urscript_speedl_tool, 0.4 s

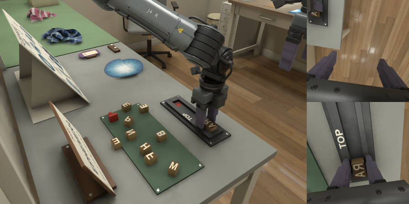R 158 473 558, 0 100 0, 84 0 54, 37. L 380 279 578, 0 100 0, 84 0 55, 94. Camera 1305, 0 58 81, 100 0 0

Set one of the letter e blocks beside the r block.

speedl(in_tool([0.004, -0.010, -0.046, 0.00, 0.00, 0.06]), a=5) # right
rq_move(155) # right
speedl(in_tool([0.000, 0.000, 0.000, 0.00, 0.00, 0.00]), a=5) # left
rq_move(0) # left
